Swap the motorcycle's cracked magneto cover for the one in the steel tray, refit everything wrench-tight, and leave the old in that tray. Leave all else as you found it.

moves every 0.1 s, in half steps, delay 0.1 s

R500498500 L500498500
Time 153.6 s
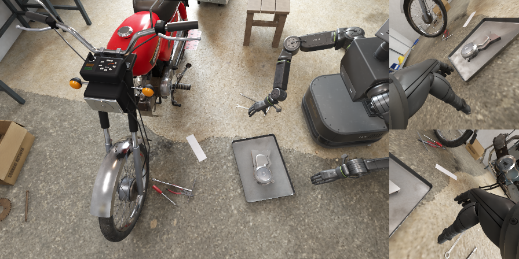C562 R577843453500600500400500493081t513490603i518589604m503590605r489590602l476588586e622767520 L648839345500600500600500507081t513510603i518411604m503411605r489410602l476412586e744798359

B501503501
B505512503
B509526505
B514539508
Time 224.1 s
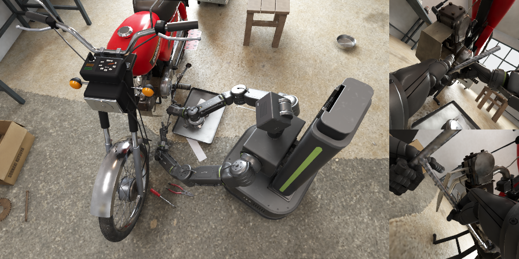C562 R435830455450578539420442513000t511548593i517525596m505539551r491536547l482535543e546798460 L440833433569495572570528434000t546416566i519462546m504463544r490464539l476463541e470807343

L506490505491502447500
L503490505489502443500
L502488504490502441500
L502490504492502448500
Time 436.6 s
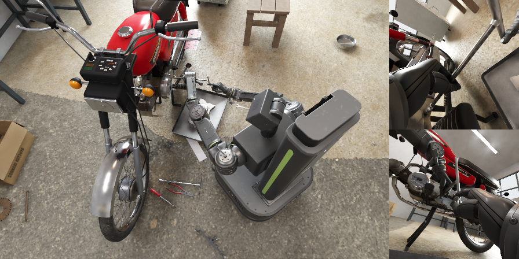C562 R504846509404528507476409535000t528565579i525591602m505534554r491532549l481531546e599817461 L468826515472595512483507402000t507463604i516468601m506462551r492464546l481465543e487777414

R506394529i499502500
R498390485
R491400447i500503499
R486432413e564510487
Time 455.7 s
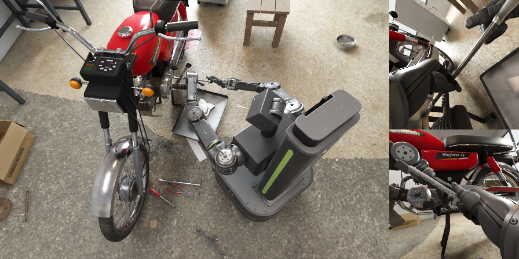C562 R494831509409525467459434563000t554581566i519539547m504537545r490536540l475538543e595805469 L471827514472595512483507402000t509456601i518477594m505461551r492464547l482465543e483778412

hold
Li508526466
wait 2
R518494495e523492507 L524492494
R542490492 L552488489500502500500i508526466
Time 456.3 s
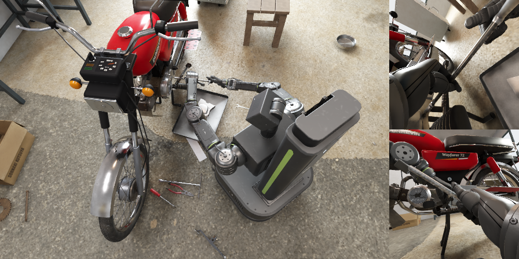C562 R494831509409525467459434563000t554581566i519539547m504537545r490536540l475538543e596806469 L471827514472595511483507402000t509456600i518477594m505461551r492464547l482465543e483778412

R569486488503500497500 L584486483e475496486
R585486484508498497500 L608486477e481492491
R595486485515496495500 L620488475
R598486485521496492500 L629488474500502497500i507526466
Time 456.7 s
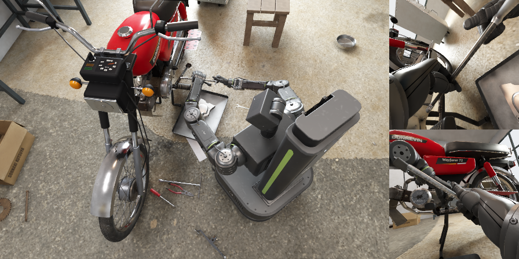C562 R506829507409527468459433561000t554581566i519538546m504537544r490536540l475538543e608804471 L484825511472595511483507402000t509456601i518477594m505461551r492464547l482465543e479778410

R597486484525494487500 L631490471500500494500
R592486483527492484500 L631492469499498492500
R588486479527486478500 L629496464498496487500t512463469i506521479
R579486476524484476500 L625498461498494485500
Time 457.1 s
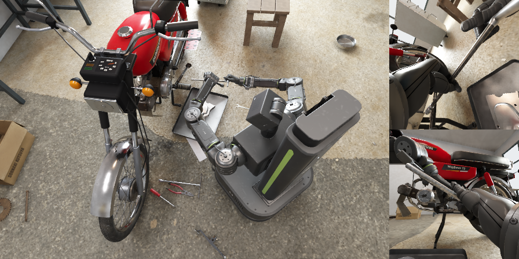C562 R525828506411536471454427551000t555581566i519538546m504537544r490536540l475538543e626798470 L502824507474596511485507401000t508457601i518477594m505462550r492464547l482465543e479778410

R561486476521484476500l500501499 L610498463498492485500e521506510
R541490480516486479500 L587498470498494487500t511465471i506524473e517504507
R519496485510490485500 L560496480e516500509
L538494490500500497500e513500506
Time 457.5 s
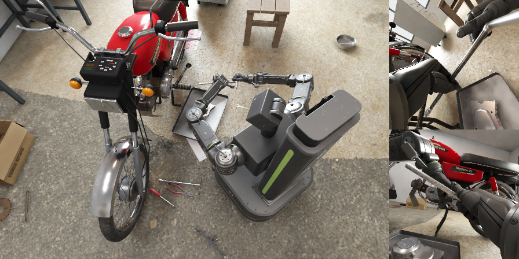C562 R538826503418548470443427538000t555581566i519537545m504537544r490536540l475538543e637790469 L517825501482598509491507401000t508455599i517475596m505462550r492464547l482465543e481779411

Le512496508
Li506523476
hold
hold
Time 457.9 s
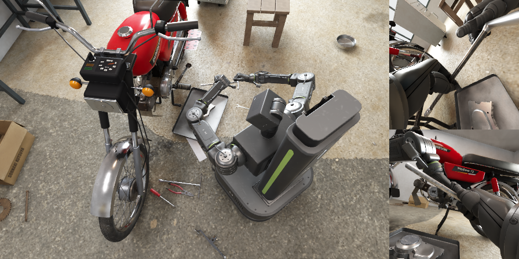C562 R539826503419550470442427537000t555581566i519537545m504537544r490536540l475538543e639788469 L518825501483598508492507401000t508455599i517475596m505462550r492464547l482465543e481780411

L520492499i507524473 B500499497
B501494488
B502487474
Li506523475 B503481459
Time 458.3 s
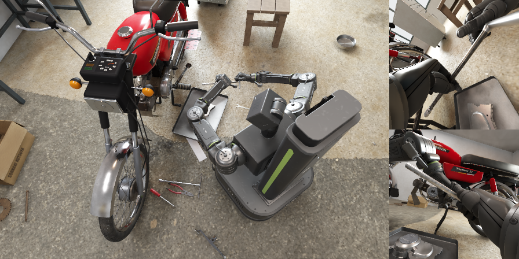C562 R543826504418550471443427538000t555581566i519537545m504537544r490536540l475538543e641788468 L522825503484598509490507401000t508455599i518476596m505462550r492464547l482465543e483780413

B504475446
B504470436
R483502495500498494500 B505466429
B505465424
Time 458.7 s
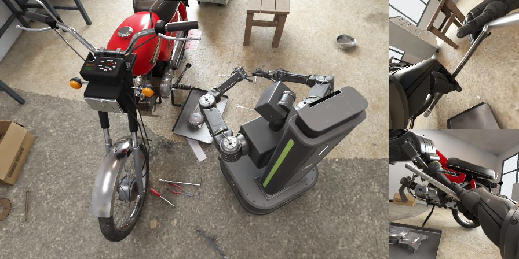C562 R575826514415550485449428547000t555581566i519537545m504537544r490536540l475538543e663788464 L554825516485598511474507404000t508454598i518476596m505462550r492464547l482465543e498780431

B505464422
B504464422
B504465425
B504468431
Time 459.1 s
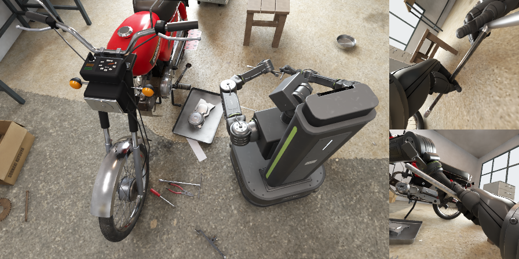C562 R620826519413550503461428557000t555581566i519537545m504537544r490536540l475538543e695788451 L601825525488598514454507412000t508454598i518476595m505462550r492464547l482465543e527779455

B504472440
B503477451
B503483464
Lt511466474i506522477 B502490478
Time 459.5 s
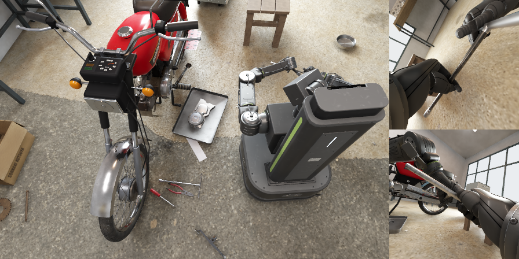C562 R651826516415550516470428562000t555581566i519537545m504537544r490536540l475538543e718788435 L633825525490598516441507420000t508454598i518476595m505462550r492464547l482465543e554779469

hold
hold
Lt512465472i507523474
hold
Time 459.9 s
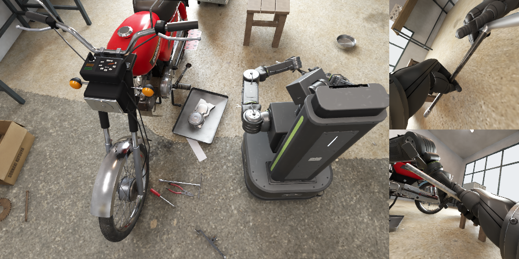C562 R659826515416550520472428563000t555581566i519537545m504537544r490536540l475538543e723788431 L641825524491598516438507422000t508455599i518476596m505462550r492464547l482465543e560779471

hold
Lt511466474i505521479
Lt510471481i504516486m500500503r499500499
Lt508477488i502511492m500500502l500500499
Lt507484493i502507495
Lt506488496i501503498m501500502
Lt506489496i500502499
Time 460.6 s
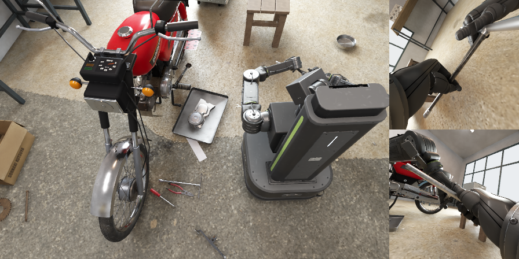C562 R658826515416550520472428563000t555581566i519537545m504537544r490536540l475538543e722788431 L641825524491598516438507422000t508457601i517473598m505462550r491464546l481465542e560779471

Lt506490496i500501500l500500501
Lt507490496i500501500m500501502
R480506498500498494500 L498502490500502500500t507491498i500501500
R466518497501498493500 L482514487498500499500t507492498
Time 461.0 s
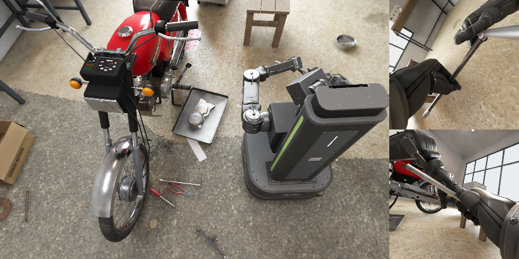C562 R658826515416551519471428563000t554581566i519538546m504537544r490536540l475538543e722788432 L642825524491598516437507422000t507460602i516469601m505461550r491464546l481465543e560779471

R445532489502496489500 L459532483t507492498
R427546486503496487500 L439548481498498496500
R417554483505494483500 L425558479497498495500i500502499
R411560480505494483500 L418564476497498495500
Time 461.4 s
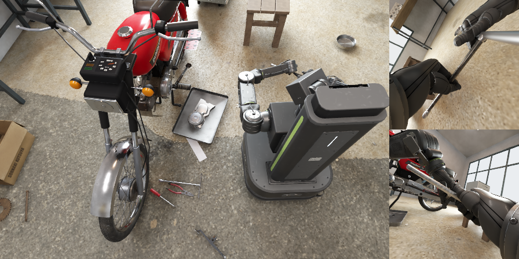C562 R650832513418554519467428561000t554581566i519538546m504537544r490536540l475538543e721791433 L634831522493599515438508422000t507462603i516468601m505461550r491464546l481465543e554783471

R411560480506494481500 L416566477495498496500e415534482
R409562479506494481500 L415566476495498496500t508492498e421534478
R411562480506494481500 L415566479494498495500e422530474
R411562480505494483500 L413566477494498495500e423532470
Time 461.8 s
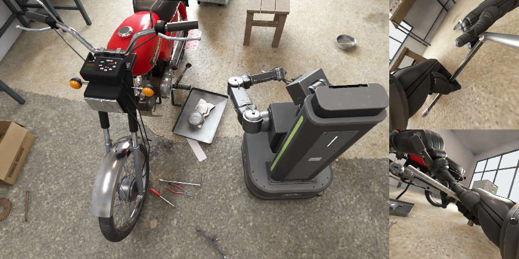C562 R636842510423561519458430557000t554581566i519538546m504537544r490536540l475538543e716797436 L620842518496599513439508421000t506462603i516468601m505462550r491464546l481465543e539789468

R411562480505494483500 L412566479494498495500e426528467
R411560480506494484500 L412566479494498495500e428528464
R411560480507494483500 L412566479494498495500e429524459
R411560480507494483500 L412566479495498493500e435524459
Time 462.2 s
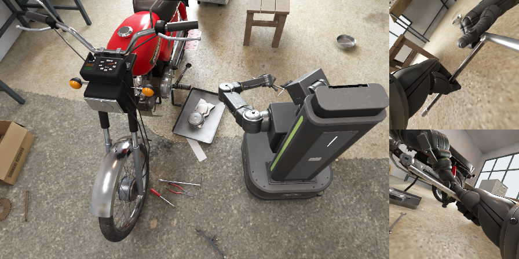C562 R622853507428567518450432554000t554581566i519538546m504537544r490536540l475538543e709804439 L605854515500600509441507420000t507462603i516468601m505462550r491464546l481465543e526794462

R414562480506492481500 L414568480497498495500e442524457
R418566481505492483500l500501499 L418572481495498496500e451522459
R432576483505494486500 L431582485495496496500e468528464
R451590486505494488500 L448592489e490536472
